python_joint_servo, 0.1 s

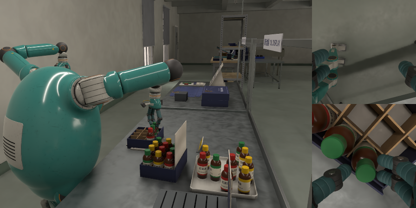R joints 101 51 -95 95 101 -70 -11, 474 -124 109, 0 2 -100, 30 96 2, 32, tips 0 -25 145, 12 25 147, -12 24 147. L joints 83 119 -65 113 -67 94 21, 296 483 287, -1 0 -100, 100 9 -1, 90, tips 0 54 146, 12 -53 147, -12 -53 147. Torso joints 484. Base. Camera -538 -1036 558, 72 65 -24, 66 -75 -2
right.servo_j([1.756, 0.882, -1.659, 1.663, 1.763, -1.228, -0.185])
right.gripper.move(0.032)
right.move_thumb(0.000, -0.025, 0.145)
right.move_index(0.012, 0.025, 0.147)
right.move_middle(-0.012, 0.024, 0.147)
left.servo_j([1.442, 2.073, -1.137, 1.964, -1.162, 1.645, 0.372])
left.gripper.move(0.090)
left.move_thumb(0.000, 0.054, 0.146)
left.move_index(0.012, -0.053, 0.147)
left.move_middle(-0.012, -0.053, 0.147)
torso.move(0.484)
base.move(0.000, 0.000, 0.000)

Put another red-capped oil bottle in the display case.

right.servo_j([1.783, 0.902, -1.637, 1.671, 1.789, -1.264, -0.191])
right.gripper.move(0.033)
right.move_thumb(0.000, -0.026, 0.145)
right.move_index(0.012, 0.026, 0.147)
right.move_middle(-0.012, 0.025, 0.146)
left.servo_j([1.442, 2.074, -1.137, 1.964, -1.161, 1.645, 0.372])
